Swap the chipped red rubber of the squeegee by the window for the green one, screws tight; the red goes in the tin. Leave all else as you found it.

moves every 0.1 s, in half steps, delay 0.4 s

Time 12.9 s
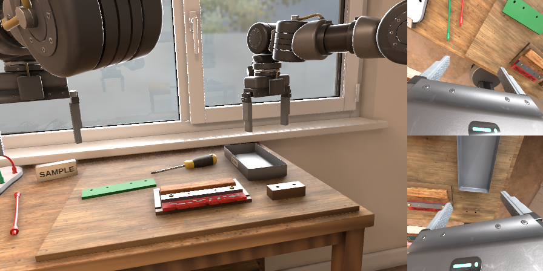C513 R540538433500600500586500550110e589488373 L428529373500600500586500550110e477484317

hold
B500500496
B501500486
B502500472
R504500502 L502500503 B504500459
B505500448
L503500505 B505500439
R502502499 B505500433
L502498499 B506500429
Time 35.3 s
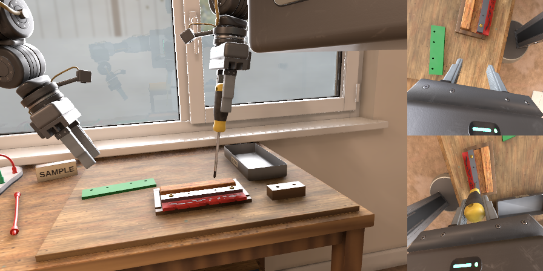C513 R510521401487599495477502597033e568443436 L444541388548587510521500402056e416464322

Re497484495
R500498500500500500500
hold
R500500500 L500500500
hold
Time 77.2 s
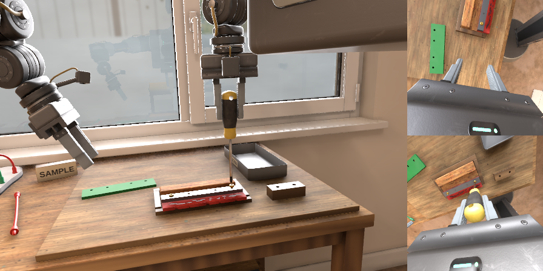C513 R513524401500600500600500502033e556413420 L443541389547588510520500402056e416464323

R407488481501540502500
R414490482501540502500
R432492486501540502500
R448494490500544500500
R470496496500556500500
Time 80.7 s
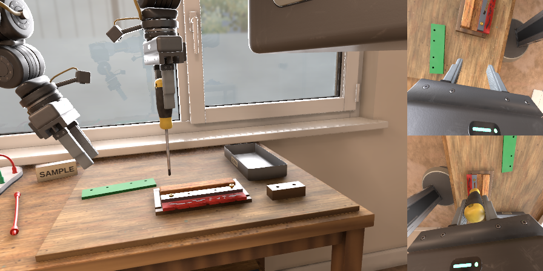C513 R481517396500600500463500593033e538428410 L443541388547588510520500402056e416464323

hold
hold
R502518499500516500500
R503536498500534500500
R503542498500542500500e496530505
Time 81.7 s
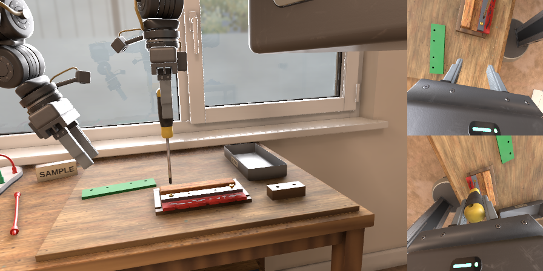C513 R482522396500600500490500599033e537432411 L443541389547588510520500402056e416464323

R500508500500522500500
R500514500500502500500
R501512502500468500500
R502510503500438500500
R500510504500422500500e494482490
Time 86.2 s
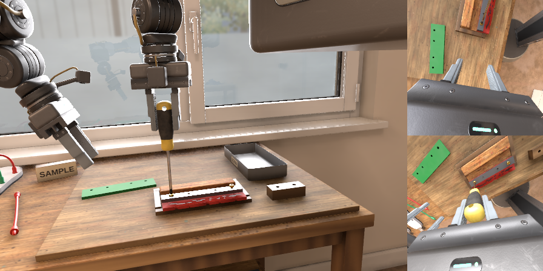C513 R480528394500600500600500492033e534428406 L443541388547588510520500402056e416464323

R497500502500584500500
R497500502500584500500
R498500501500584500500
R499498503500586500500
R499500503500584500500
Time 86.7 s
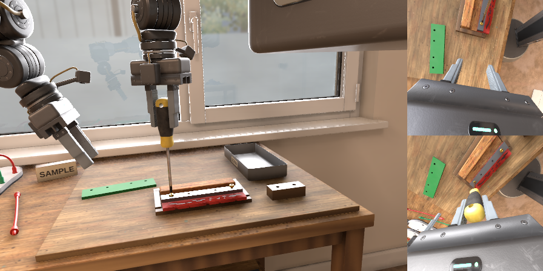C513 R480526394500600500591500459033e535430407 L443541388547588510520500402056e416464323

R499500503500582500500e499514503
R499500503500582500500e500504500
R500500504500584500500
R500498504500586500500e500500500
R502498503500584500500
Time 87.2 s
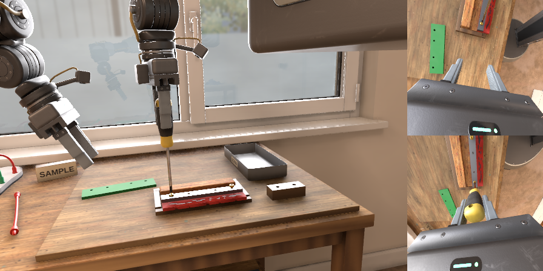C513 R479526395500600500537500407033e535436409 L443541388547588510520500402056e416464323

R502498503500584500500e499494498
R504500502500586500500
R504500502500584500500e501498502
R504500502500584500500e500498500
R504498502500586500500e499494498
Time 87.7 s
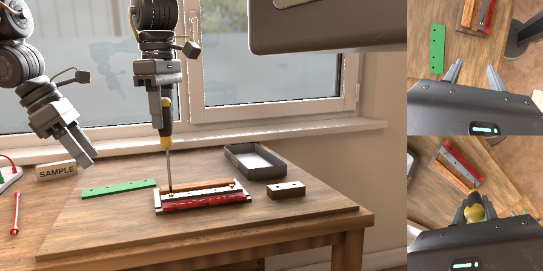C513 R479526396500600500456500410033e535437410 L443541388547588510520500402056e416464323

R505500502500586500500e501500502
R505500502500584500500e505496504
R504500500500584500500e501502502
R504498500500584500500e502502503
R503498498500584500500e501500502
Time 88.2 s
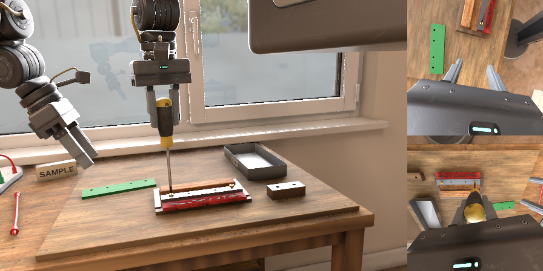C513 R480526397500600500406500466033e536437410 L443541388547588510520500402056e416464323

R503500498500584500500e501502502
R503500498500584500500e499498498
R503500498500586500500e500498500
R502498496500584500500e499496498
R504500495500584500500
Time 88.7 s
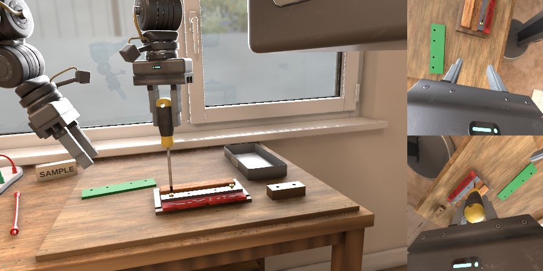C513 R481526397500600500408500540033e537437411 L443541388547588510520500402056e416464323

R502500496500584500500e500500500
R501502497498584501500e500498500
R501502497500586500500e500502500
R502502495500580500500e499500498
R501506497500550500500
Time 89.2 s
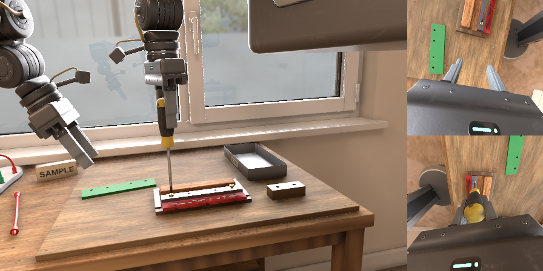C513 R482527396500600500461500592033e537437411 L443541388547588510520500402056e416464323

R500510500500514500500
R501510502500470500500
R502508503500434500500
R500508504500416500500
R500506504502414499500
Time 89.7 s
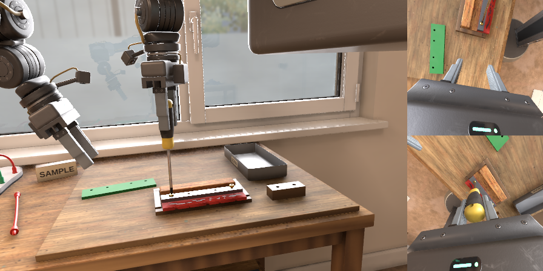C513 R482527395500600500526500596033e537437411 L443541388547588510520500402056e416464323

R499506503502414499500
R499506503502412499500
R498506504500412500500
R498506504500412500500
R498506504500412500500
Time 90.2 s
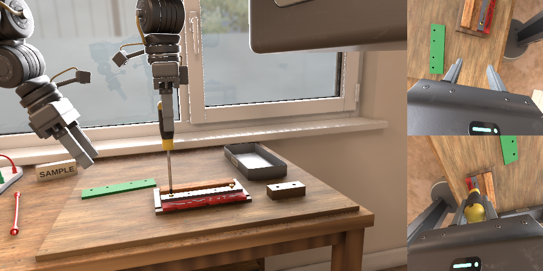C513 R482528396500600500476500597033e537434411 L443541388547588510520500402056e416464323

R498506501502412499500e494492490
R498506501502412499500e494504494
R497506502500412500500
R497506502500414500500e497508499
R497506499500412500500
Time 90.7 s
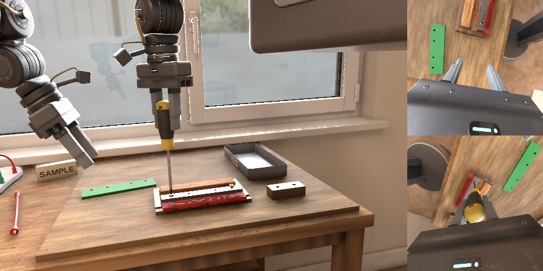C513 R481528397500600499415500553033e536430408 L443541388547588510520500402056e416464323

R497506499500412500500e496506498
R497506499500412500500
R499506498500412500500e497508499
R499506498500412500500
R499506498500412500500e497506499
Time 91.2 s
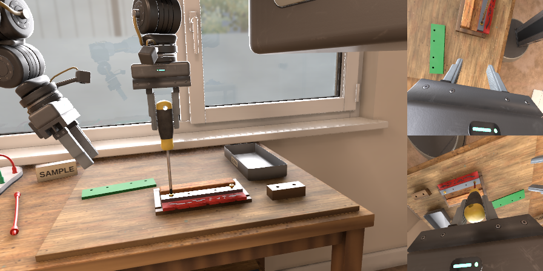C513 R480528397500600500402500479033e535430407 L443541388547588510520500402056e416464323

R498506497500412500500e498510501
R500506496500412500500
R501506497500412500500e500502500
R501506497500412500500e497506499
R501506497500412500500e497506499
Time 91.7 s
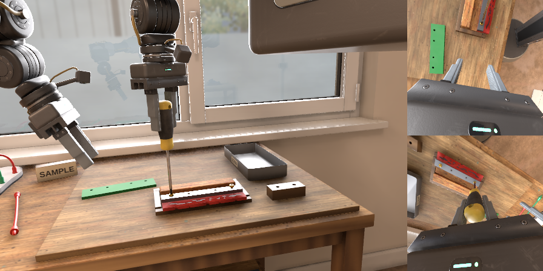C513 R479528396500600500444500417033e534429406 L443541388547588510520500402056e416464323

R502506496500412500500e500500500
R502506496500412500500e501502502
R503506498500412500500
R503506498500414500500e500500500
R503506498500412500500e500508504
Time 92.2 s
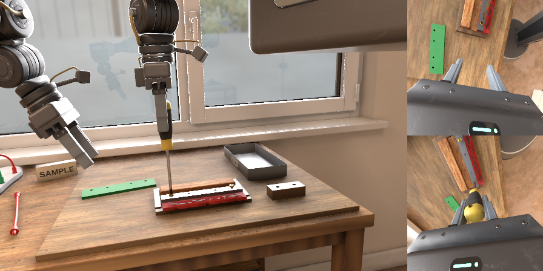C513 R479528395500600500518500402033e534430405 L443541388547588510520500402056e416464323

R503506498500412500500
R504506500499412498500e502504503
R504506500500418500500
R503506501500446500500
hold
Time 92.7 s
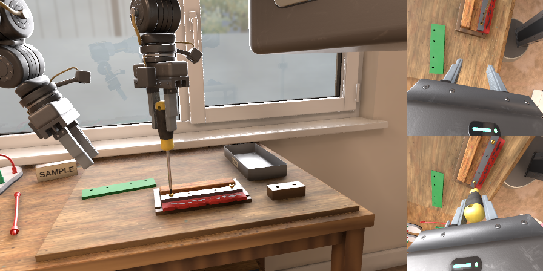C513 R480528394500600500581500442033e534429406 L443541388547588510520500402056e416464323

hold
hold
R500496500500502500500
R500490500500512500500
R498488501500540500500
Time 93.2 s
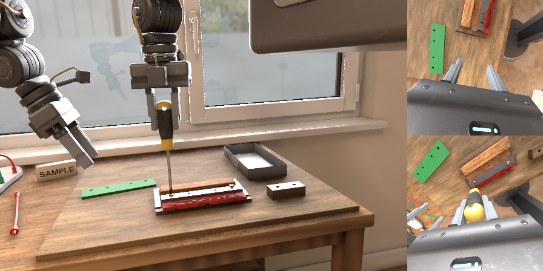C513 R480528394500600500600500492033e535428406 L443541388547588510520500402056e416464323

R498494501500568500500
R498498501500582500500
R497500502500584500500
R497500502500584500500
R498500501500584500500
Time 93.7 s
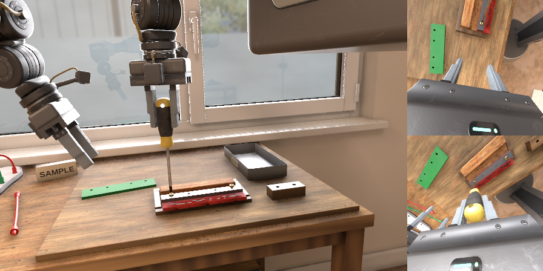C513 R480526394500600500596500473033e535428406 L443541388547588510520500402056e416464323

R499500503500584500500
R499500503500584500500
R499500503500584500500e498510501
R500500504500584500500
R500498504500584500500e500500500
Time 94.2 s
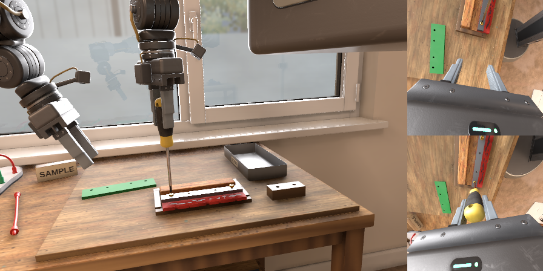C513 R479526395500600500551500414033e535434408 L443541388547588510520500402056e416464323

R502498503500584500500
R502498503500584500500e499496498
R502500503500586500500
R502498503500584500500e501500502
R504500502500584500500e501500502
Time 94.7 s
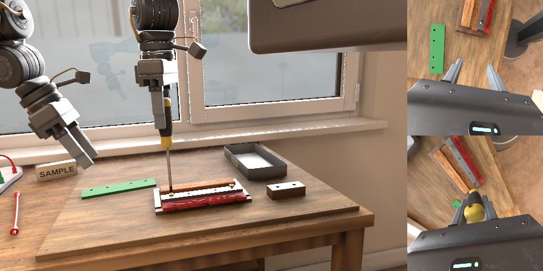C513 R479526396500600500478500402033e535437410 L443541388547588510520500402056e416464323

R504500502500584500500e500496500
R505500502500584500500e500496500
R505498502500584500500e500496500
R504498500500584500500e500498500
R504500500500586500500
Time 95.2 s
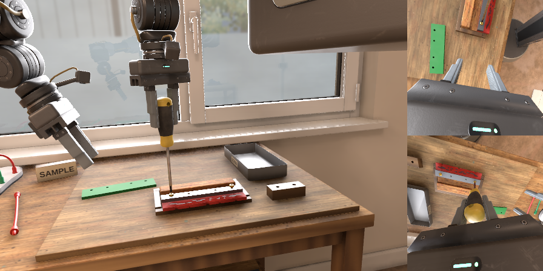C513 R480526397500600500417500445033e536437410 L443541388547588510520500402056e416464323

R504500500500586500500e501502502
R504500500500584500500e500498500
R503498498500584500500e503492501
R502498496500586500500e500500500
R502498496500584500500e499496498
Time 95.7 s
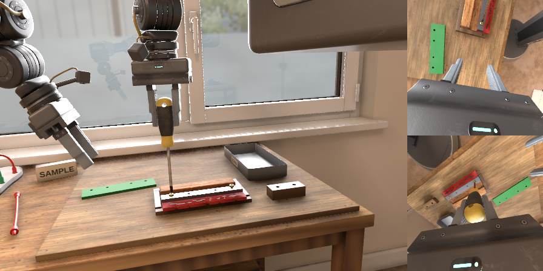C513 R481526397500600500402500518033e536437411 L443541388547588510520500402056e416464323

R502500496500584500500
R503500498500586500500e500500500
R502502496500586500500e500500500
R502502496500586500500e500500500
R502502495500584500500e500500500
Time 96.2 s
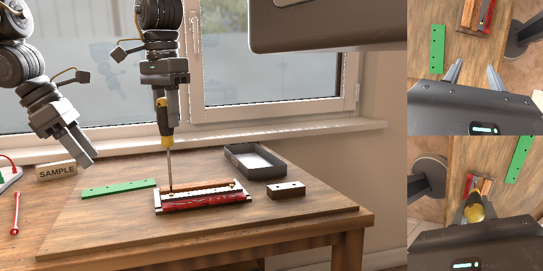C513 R481526396500600500441500580033e537436411 L443541388547588510520500402056e416464323

R500502496498580501500
R499506498500552500500
R500512500500516500500
R501508502500468500500
R502508503500434500500e500482496
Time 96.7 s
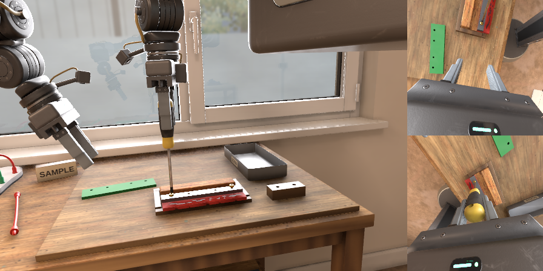C513 R482527395500600500512500599033e537437411 L443541388547588510520500402056e416464323

R500506504500416500500e499482494
R500506504500412500500
R499506503502412499500
R499506503502412499500
R499506503502412499500
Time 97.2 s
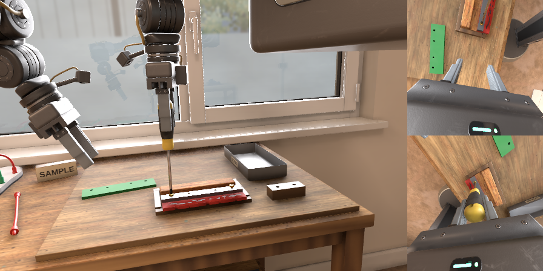C513 R482528396500600500498500600033e537437411 L443541388547588510520500402056e416464323

R499506503500414500500
R498506504500412500500
R498506504500412500500
R498506501502414499500e495494491
R497506499502412499500e495504496
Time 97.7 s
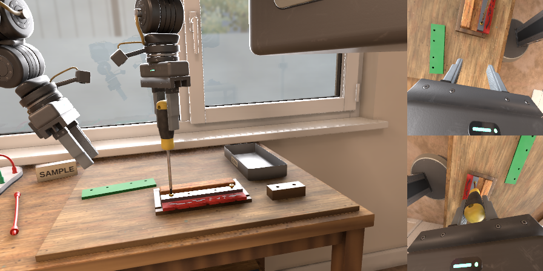C513 R481528396500600500429500571033e536432409 L443541388547588510520500402056e416464323

R497506499500412500500
R498506501500412500500e497506499
R497506499500412500500
R497506499500412500500e496506498
R497506499500412500500e497508499
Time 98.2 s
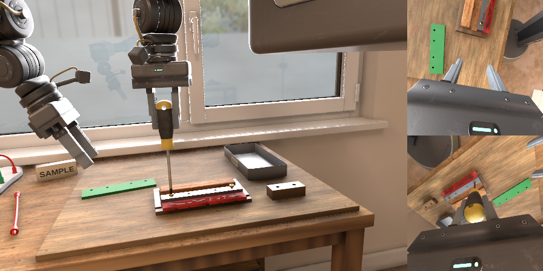C513 R480528397500600500400500501033e535430407 L443541388547588510520500402056e416464323

R499506498500414500500e497508499
R499506498500412500500e496506498
R499506498500412500500
R501506497500412500500e497506499
R501506497500412500500
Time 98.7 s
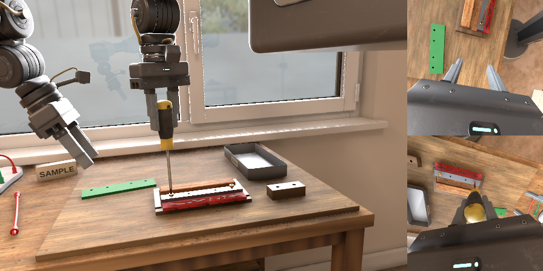C513 R479528396500600500422500438033e534430406 L443541388547588510520500402056e416464323

R501506497500412500500e498508501
R501506497500412500500
R502506496500412500500e498508501
R502506496500412500500
R502506496500414500500e501502502
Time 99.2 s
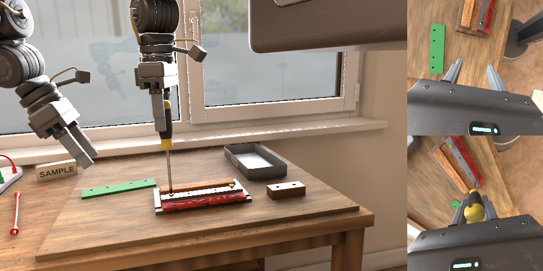C513 R479528395500600500495500400033e534429406 L443541388547588510520500402056e416464323

R503506498500412500500
R503506498500412500500e501502502
R503506498500412500500e501510506
R504506500500412500500
R504506500499418498500e503506505
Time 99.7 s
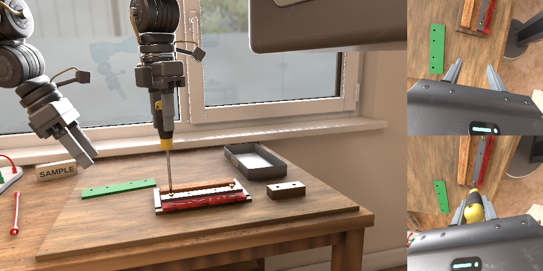C513 R479528394500600500566500425033e534429405 L443541388547588510520500402056e416464323

R503506501500446500500
hold
hold
hold
R500496500500502500500
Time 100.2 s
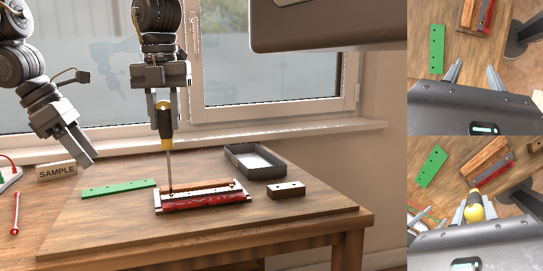C513 R480528394500600500599500487033e534429406 L443541388547588510520500402056e416464323

R500490500500512500500
R498488501500540500500
R498494501500568500500
R498498501500580500500
R497500502500584500500
R497500502500584500500
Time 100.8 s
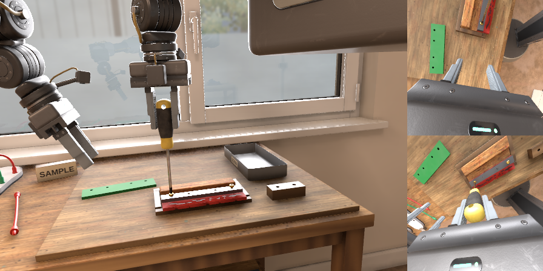C513 R480527394500600500600500490033e535429406 L443541388547588510520500402056e416464323

R498500504500584500500
R499500503500584500500
R499500503500584500500e499512503
R499500503500584500500
R501500502500584500500e500500500
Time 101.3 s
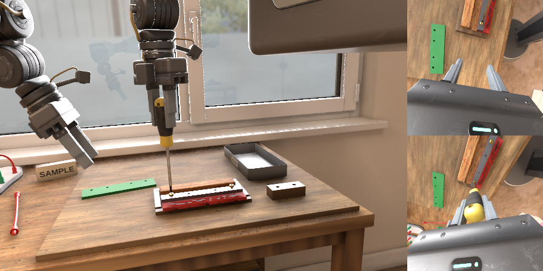C513 R479526395500600500569500428033e535434408 L443541388547588510520500402056e416464323

R502498503500586500500
R500498504500584500500e499496498
R502500503500584500500e500496500
R502498503500584500500
R504498502500586500500e501500502
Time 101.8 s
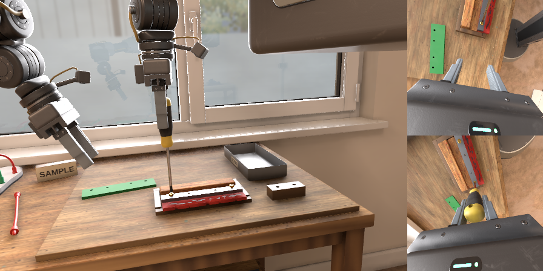C513 R479526395500600500508500400033e535437410 L443541388547588510520500402056e416464323

R502500503500586500500e500500500
R504500502500584500500e499494498
R505500502500584500500
R505498502500584500500e504492502
R504500500500584500500
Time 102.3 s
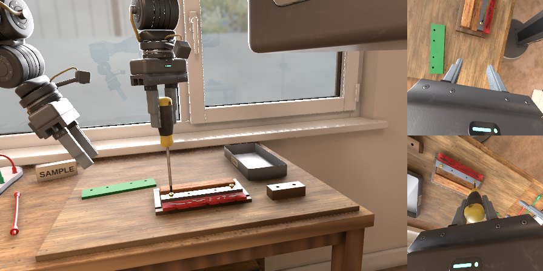C513 R479526396500600500431500428033e536437410 L443541388547588510520500402056e416464323

R504498500500584500500e500498500
R504500500500584500500
R504498500500586500500e499494498
R503500498500586500500
R503498498500584500500e498492497
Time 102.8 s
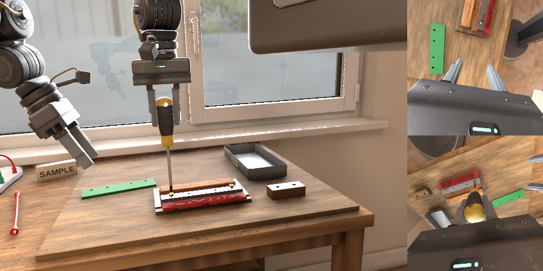C513 R480526397500600500400500495033e536436411 L443541388547588510520500402056e416464323

R505500497500584500500
R502498496500584500500e500500500
R502502496500586500500e500500500
R501500497500586500500e499498498
R502500495500584500500e499498498
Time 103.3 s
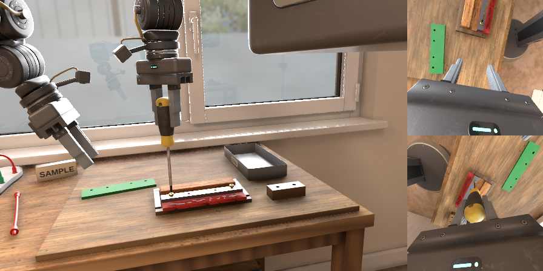C513 R481526397500600500425500566033e537436411 L443541388547588510520500402056e416464323

R502502495500584500500
R501502497500578500500
R501508497498552501500
R500512500498514501500
R501508502500470500500
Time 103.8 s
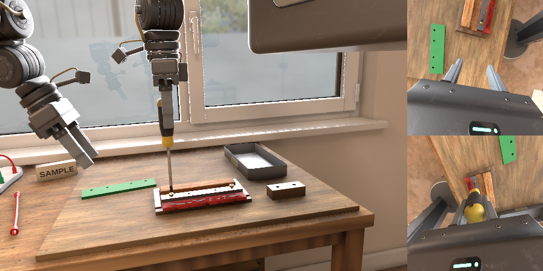C513 R482526396500600500483500599033e537436411 L443541388547588510520500402056e416464323

R502508503502434499500
R500506504502418499500
R500506504500414500500
R500506504500412500500
R500506504502412499500
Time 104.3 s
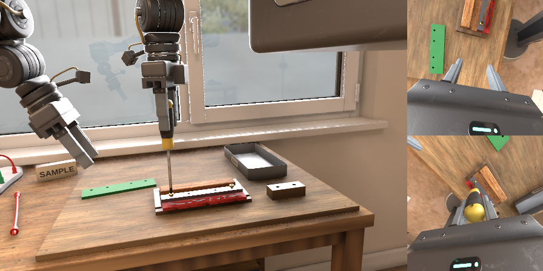C513 R482528395500600500519500598033e537439412 L443541388547588510520500402056e416464323

R498506504502412499500e494476485
R498506504502412499500
R497506502502412499500
R497506502502412499500
R497506502500412500500
